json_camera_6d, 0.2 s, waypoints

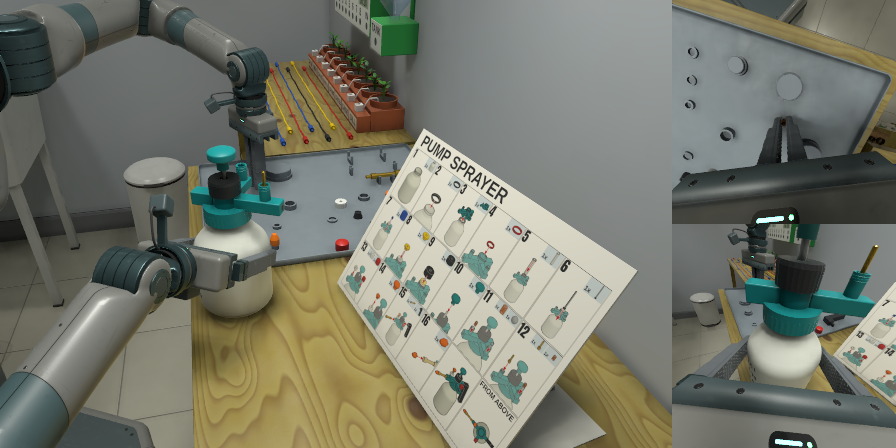R -165 43 905, 28 -9 96, 95 16 -27, 117. L -177 -95 1271, 1 86 51, -62 -40 68, 9. Base. Camera 593, 0 -86 -51
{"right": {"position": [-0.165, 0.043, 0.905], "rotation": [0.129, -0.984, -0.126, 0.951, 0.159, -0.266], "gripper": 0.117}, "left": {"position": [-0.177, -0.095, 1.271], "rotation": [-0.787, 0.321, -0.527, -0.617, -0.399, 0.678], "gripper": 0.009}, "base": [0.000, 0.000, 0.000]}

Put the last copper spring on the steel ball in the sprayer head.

{"right": {"position": [-0.166, 0.043, 0.905], "rotation": [0.127, -0.984, -0.122, 0.956, 0.154, -0.251], "gripper": 0.107}, "left": {"position": [-0.177, -0.104, 1.266], "rotation": [-0.791, 0.313, -0.526, -0.612, -0.404, 0.680], "gripper": 0.008}, "base": [0.000, 0.000, 0.000]}
